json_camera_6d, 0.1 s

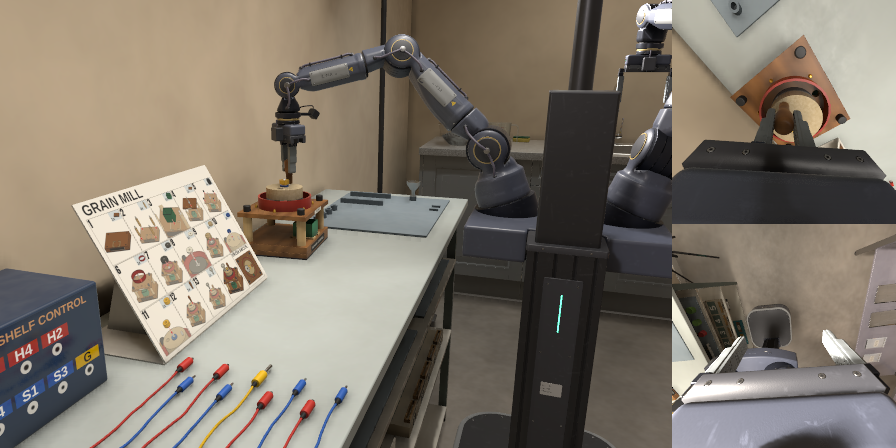R 889 -365 1610, 0 96 26, 94 9 -34, 110. L -131 -156 1540, 0 96 26, 55 22 -81, 24. Base. Camera 474, 0 -96 -27
{"right": {"position": [0.889, -0.365, 1.610], "rotation": [0.348, -0.247, 0.904, 0.937, 0.093, -0.336], "gripper": 0.110}, "left": {"position": [-0.131, -0.156, 1.540], "rotation": [0.837, -0.143, 0.527, 0.547, 0.222, -0.807], "gripper": 0.024}, "base": [0.000, 0.000, 0.000]}

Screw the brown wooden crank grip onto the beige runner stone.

{"right": {"position": [0.889, -0.365, 1.610], "rotation": [0.348, -0.247, 0.904, 0.937, 0.092, -0.336], "gripper": 0.110}, "left": {"position": [-0.130, -0.155, 1.541], "rotation": [0.886, -0.121, 0.448, 0.464, 0.234, -0.855], "gripper": 0.013}, "base": [0.000, 0.000, 0.000]}
